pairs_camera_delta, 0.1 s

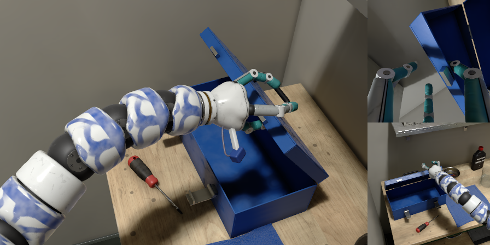R 180 -38 763, 90 -8 43, -43 -23 87, 59, tips 0 -36 147, 35 20 147, -32 18 147. Camera 841, 0 -68 -73

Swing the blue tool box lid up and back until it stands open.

position x=+20 y=-9 z=+1 rotation rx=+0.0 ry=+0.3 rz=-0.3 grip=-15 thumb thumb_x=+0 thumb_y=+13 thumb_z=+0 index index_x=-1 index_y=-1 index_z=+0 middle middle_x=+11 middle_y=-6 middle_z=+0
